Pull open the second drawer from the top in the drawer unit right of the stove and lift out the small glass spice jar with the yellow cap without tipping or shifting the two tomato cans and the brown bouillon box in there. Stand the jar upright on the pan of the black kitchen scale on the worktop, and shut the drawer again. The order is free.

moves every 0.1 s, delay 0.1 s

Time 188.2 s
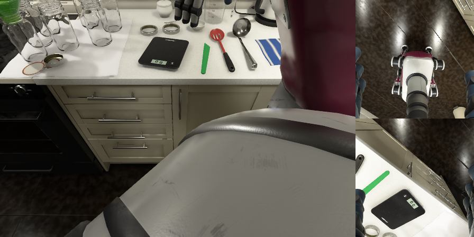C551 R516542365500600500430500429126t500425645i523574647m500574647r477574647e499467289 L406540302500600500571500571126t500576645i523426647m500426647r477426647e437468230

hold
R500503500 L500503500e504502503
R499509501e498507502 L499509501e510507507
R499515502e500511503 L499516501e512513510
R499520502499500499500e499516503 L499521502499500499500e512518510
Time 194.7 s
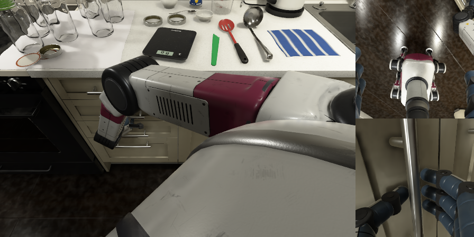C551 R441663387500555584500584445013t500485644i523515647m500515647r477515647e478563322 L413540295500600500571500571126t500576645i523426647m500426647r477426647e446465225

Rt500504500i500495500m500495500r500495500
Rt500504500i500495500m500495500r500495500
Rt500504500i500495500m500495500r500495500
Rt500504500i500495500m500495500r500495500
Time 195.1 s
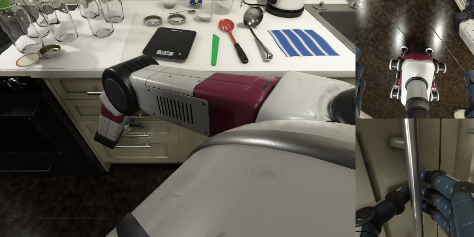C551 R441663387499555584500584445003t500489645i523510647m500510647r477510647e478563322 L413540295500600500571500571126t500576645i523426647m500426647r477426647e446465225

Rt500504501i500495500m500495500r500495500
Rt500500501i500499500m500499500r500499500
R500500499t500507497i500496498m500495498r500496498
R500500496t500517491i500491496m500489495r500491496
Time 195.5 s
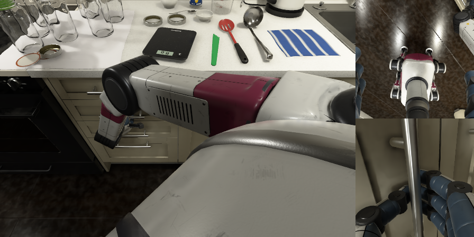C551 R441663387499555584500584445000t500491645i523505647m500507647r477505647e478563322 L413540295500600500571500571126t500576645i523426647m500426647r477426647e446465225

R500500492t500526484i500486493m500484492r500486493
R500500488t500519489i500491496m500487494r500491496
R500501485t500511494i500499500m500490496r500499500
R499501481t500519488i500497499m500485493r500497499
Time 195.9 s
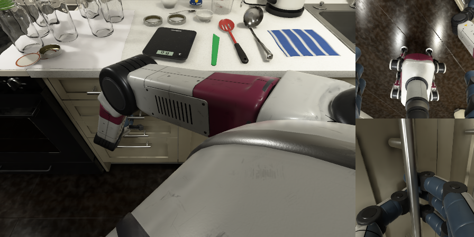C551 R441663385500554584500584446000t500495644i523496643m500507647r477496642e477562321 L413540295500600500571500571126t500576645i523426647m500426647r477426647e446465224

R499501478t500524485i500494497m500483492r500495497e496496497
R499501474499500500500r500494497e495494496
R500500471498500500500m500482492
R500501464498500500500i500496498
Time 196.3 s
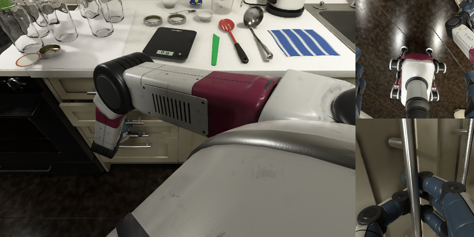C551 R441663376499555583500583445000t500497643i523495642m500508648r477495642e476560320 L413540295500600500571500571126t500576645i523426647m500426647r477426647e446465224

R499501456497500500500
R499501449496500500500
R500501446495500500500e493492492
R500501445494500500500e497495497
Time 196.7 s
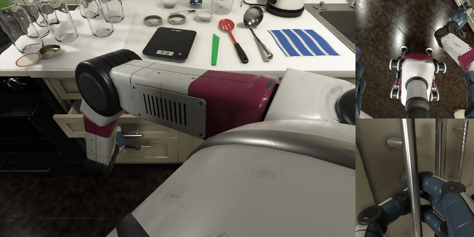C551 R441663359499559581500581441000t500497643i523495642m500509648r477495642e471555315 L413540295500600500571500571126t500576645i523426647m500426647r477426647e446465225

R500501445494501500500e499498499
R499501445494501499500e499502497
R499501445494500499500e497502493
R500500445494500500500m500480491e498506494
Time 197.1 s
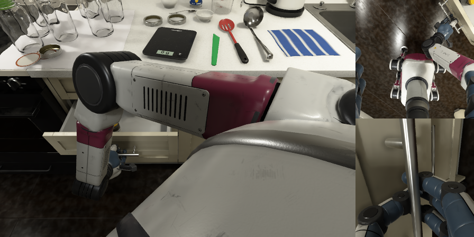C551 R441664337500566575500575434000t500498643i523494642m500509648r477494642e471554314 L413540295500600500571500571126t500576645i523426647m500426647r477426647e446465224

R500500446495500500500e498508494
R500500449495500500500e500512495
R500500453495500500500e499511494
R500500460496500500500r500496498e498509492
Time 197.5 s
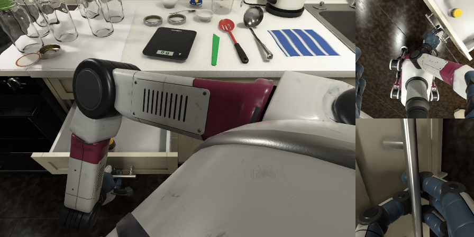C551 R442664316500571570500570429000t500498642i523495642m500509648r477494642e470557312 L413540295500600500571500571126t500576645i523426647m500426647r477426647e446465225

R499500468497500500500i500496498e499509493
R500500477498500500500e501509497
R500500485498500500500e502508500
Re502505501
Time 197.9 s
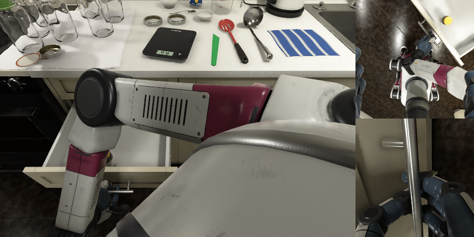C551 R441664304500574567500567426000t500499642i523494642m500509648r477494642e470561310 L413540295500600500571500571126t500576645i523426647m500426647r477426647e446465225

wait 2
Rt500516491i500497499m500484494r500497499
Rt500506497i500499499m500494498r500499499
Rt500499500i500501500m500501500r500501500
Rt500498500i500502500m500502500r500502500
Rt500497499i500504500m500503499r500504500
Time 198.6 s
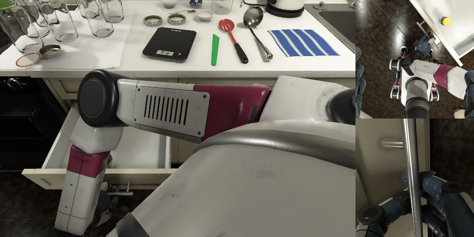C551 R441664303500574567500567426000t500497643i523495642m500510649r477495642e470562310 L413540295500600500571500571126t500576645i523426647m500426647r477426647e446465225

Rt500496499i500505500m500504499r500505500
Rt500488501i500517503m500506499r500517503
R500500500t500488502m500504499r500516504
Ri500514503r500514503
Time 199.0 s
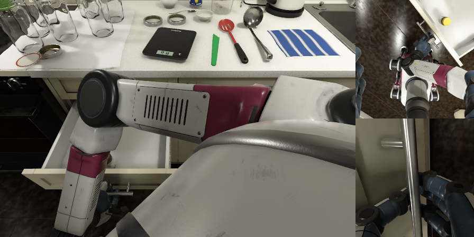C551 R441664303500574567500567426004t500493643i523501643m500514648r477501643e470562310 L413540295500600500571500571126t500576645i523426647m500426647r477426647e446465225

R500500500i500507502r500507502
R500499499t500495500i500507501m500502499r500507501
R500496496t500487501i500513501m500511500r500513501
R500492492t500480501i500520501m500519500r500520501
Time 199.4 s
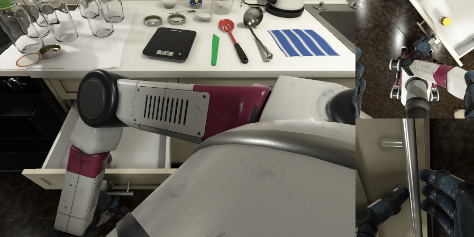C551 R441664303500574567500567426016t500483644i523515646m500517647r477515646e470562310 L413540295500600500571500571126t500576645i523426647m500426647r477426647e446465225

R500487485t500477500i500522500m500521500r500522500
R500481481500501501500i500517500m500516500r500517500
R499474483499506503500e497487501
R498470489497511505500e500484508
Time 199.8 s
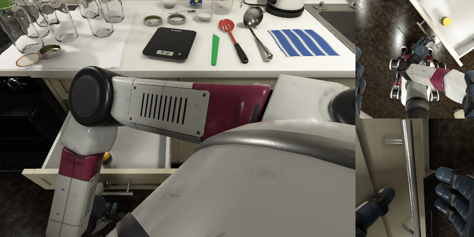C551 R441658297500575567500567425056t500463645i523537647m500537647r477537647e468559308 L413540295500600500571500571126t500576645i523426647m500426647r477426647e446465225

R498471497496514507500e504483513
R498474504496516508500e507484517
R498477507495516508500e509486518
R498478508495516508500e509487519
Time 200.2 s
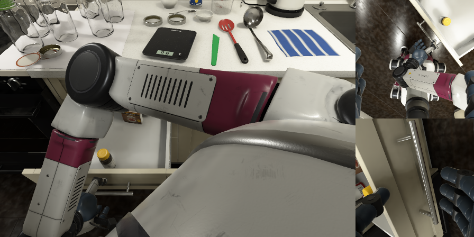C551 R441646295504578562479562424065t500458645i523541647m500541647r477541647e470552314 L413540295500600500571500571126t500576645i523426647m500426647r477426647e446465225

R497477508496516508500e510486518
R498477507496516508500e511487517
R498477508495516508500e512487517
R499479508495516507500e512488517
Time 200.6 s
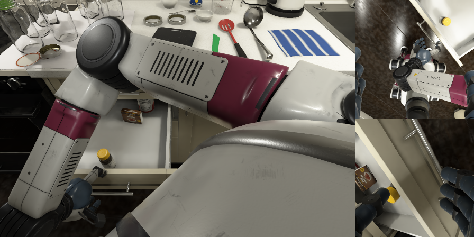C551 R440638298508583556458554427065t500458645i523541647m500541647r477541647e474546321 L413540295500600500571500571126t500576645i523426647m500426647r477426647e446464224

R497481510496516508500e513490517
R497485512496517508500
R497489514495516508500
R497494517495516508500
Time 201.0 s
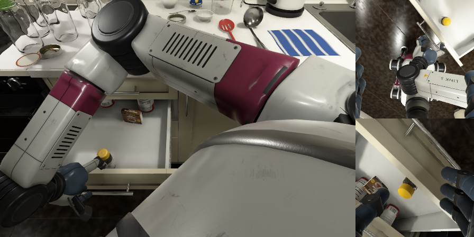C551 R439628302510588547433541438065t500458645i523541647m500541647r477541647e480542329 L413540295500600500571500571126t500576645i523426647m500426647r477426647e446465225

R497499520496516508500
R497502521496516508500e518505516
R496504522495516508500e519508516
R496505523495516508500e519507515
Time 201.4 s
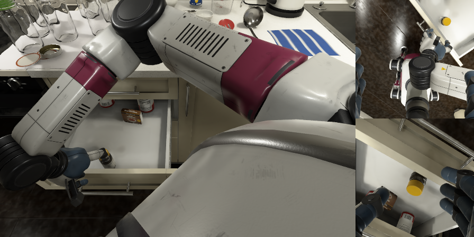C551 R438627310510592538416528454065t500458645i523541647m500541647r477541647e487542336 L413540295500600500571500571126t500576645i523426647m500426647r477426647e446465225

R497506523495516508500e518506514
R496506522496516509500e518505513
R496505522496515509500e518506512
R497505522496515508500
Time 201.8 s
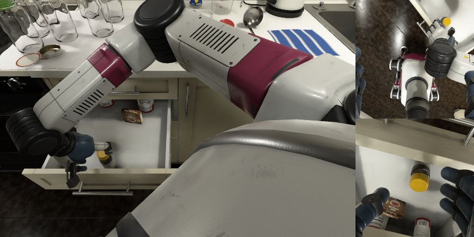C551 R436630319507595529404514475065t500458645i523541647m500541647r477541647e494544342 L413540295500600500571500571126t500576645i523426647m500426647r477426647e446465225

R497505521496514507500
R497505518496512507500
R498503513497509505500
R499502508498506503500
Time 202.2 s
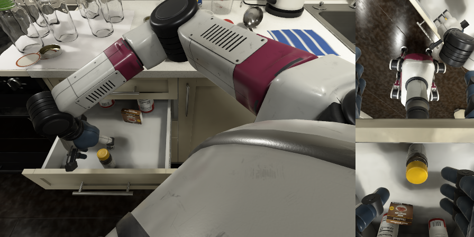C551 R434632328502597522400503494065t500458645i523541647m500541647r477541647e501546346 L413540295500600500571500571126t500576645i523426647m500426647r477426647e446465225

hold
hold
hold
R500504500t500501500i500499500m500499500r500499500
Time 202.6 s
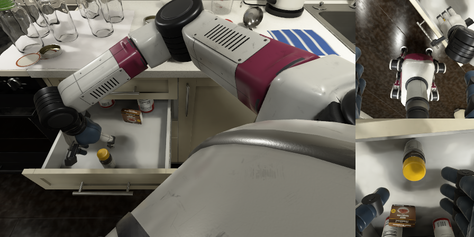C551 R434633330500598521400500500065t500458645i523541647m500541647r477541647e502547346 L413540295500600500571500571126t500576645i523426647m500426647r477426647e446465225

R500510500t500507500i500497500m500497500r500497500
R501518501t500504501e499513499
R501524501t500505500i500497500e499516498
R501527500t500512498i500493499m500493499r500493499e498517496
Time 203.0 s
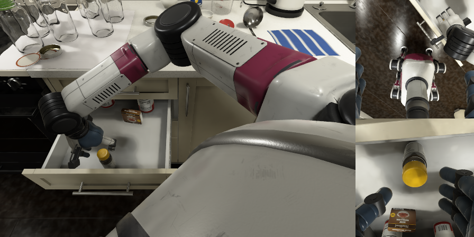C551 R434638330500598521400500500059t500462645i523539647m500538647r477539647e502549346 L413540295500600500571500571126t500576645i523426647m500426647r477426647e446465225

R500527500t500503500i500499500m500498500r500498500e497515495
R500524500t500498500i500499500m500499500r500499500e497514496
R500520500
R501515500
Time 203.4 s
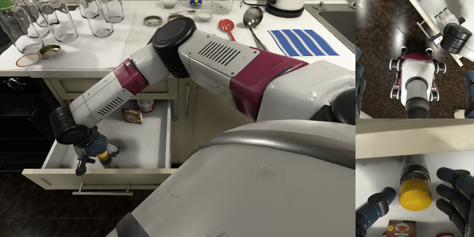C551 R434648330500598521400500500051t500466644i523536646m500535647r477535647e501556344 L413540295500600500570500571126t500576645i523426647m500426647r477426647e446465225

R501511500
hold
hold
hold
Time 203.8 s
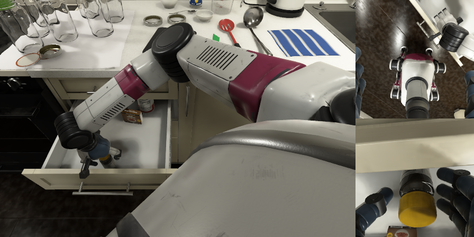C551 R435653330500598521400500500055t500463645i523536646m500536647r477536647e500559343 L413540295500600500571500571126t500576645i523426647m500426647r477426647e446465225

R500500500t500508500i500492500m500491500r500492500
Rt500512500i500488500m500488500r500488500
Ri500488500m500488500r500488500
Rt500512500i500488500m500495500r500488500
Rt500499500i500488500m500502500r500488500
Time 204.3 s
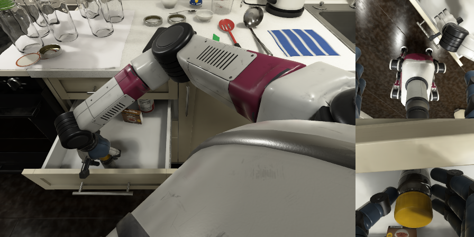C551 R434653330500598521400500500039t500471645i523526647m500527647r477526647e500559343 L413540295500600500571500571126t500576645i523426647m500426647r477426647e446465225

Rt500503499i500500499m500495498r500500499
Rt500509497i500499498m500489497r500499498
Rt500514495i500499498m500489497r500500498
Rt500513496i500497499m500490498
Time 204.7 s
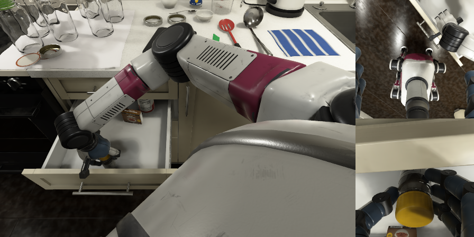C551 R434653330500598521400500500038t500471645i523521647m500528647r477519646e500559343 L413540295500600500571500571126t500576645i523426647m500426647r477426647e446465225

Rt500513496i500495499m500488497r500497499
Rt500512497r500498500
Rm500487497
Rt500511497
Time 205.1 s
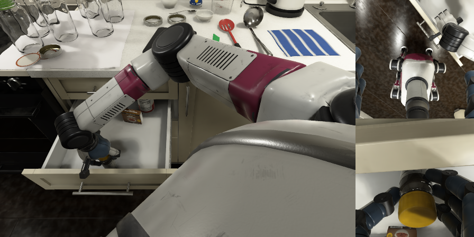C551 R435653330500598521400500500036t500474644i523522646m500528647r477517645e500559343 L413540295500600500571500571126t500576645i523426647m500426647r477426647e446465224

R500497500
R500491500
R500483500
R500477501e505488505
R503469505t500512497m500486497e509484508
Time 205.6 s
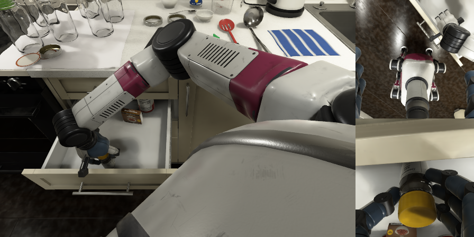C551 R435649330500598521400500499036t500474644i523522646m500528647r477517645e501556344 L413540295500600500571500571126t500576645i523426647m500426647r477426647e446465224

R506461511t500514496i500493499m500485497r500498500e514478511
R510456518t500516495i500492498m500484496r500497499e519474513
R513456523t500517495m500483496e523473513
R515457526t500517494i500491497m500482495r500497499e526474512
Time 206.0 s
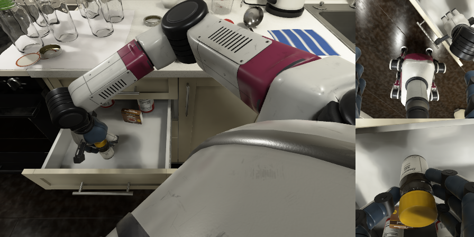C551 R437634334500598521400500499036t500475644i523522646m500528647r477516645e507547348 L413540295500600500571500571126t500576645i523426647m500426647r477426647e446465224

R516456527e527475511
R515456526e526476509
R515455525e524477506
R514454524e523478504
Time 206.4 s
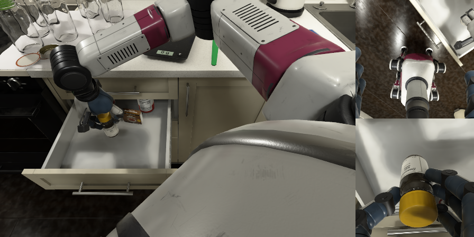C551 R443617344500598521400500499035t500475644i523522646m500528647r477514644e518537353 L413540295500600500571500571126t500576645i523426647m500426647r477426647e446465225

R512452521e521479503
R511452519
R509451517
R510450517e513479498
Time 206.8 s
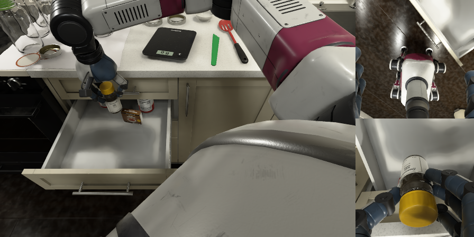C551 R449595355500598521400500499035t500475644i523522646m500528647r477513644e527527355 L413540295500600500571500571126t500576645i523426647m500426647r477426647e446465225

R511451518e513482498
R514456524e515486499
R518463531
R522472537
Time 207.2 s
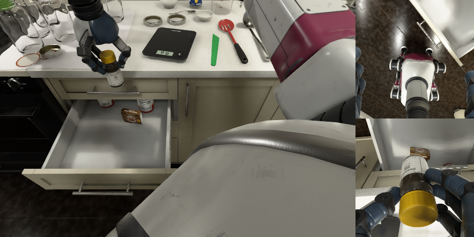C551 R454575363500598521400500499035t500475644i523522646m500528647r477513644e534520354 L413540295500600500570500571126t500576645i523426647m500426647r477426647e446465225

R525482542
R526493545e519503501
R526500546e517508502
R527503546e515508502
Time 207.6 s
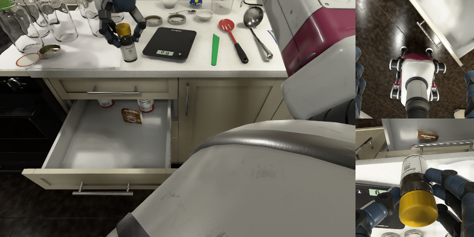C551 R463566378500598520400500499035t500475644i523522646m500528647r477513644e542518354 L413540295500600500570500571126t500576645i523426647m500426647r477426647e446464225

R528503546e513506501
R527503546e509505501
R527503545e505505501
R527504545e502505501
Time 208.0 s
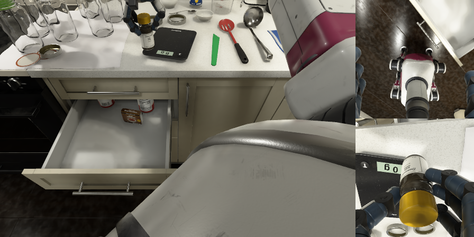C551 R474568398500598520400500499035t500475644i523522646m500528647r477513644e547521355 L413540295500600500571500571126t500576645i523426647m500426647r477426647e446465224

R527503546e498504501
R526503543e494505501
R522503539
R517502531
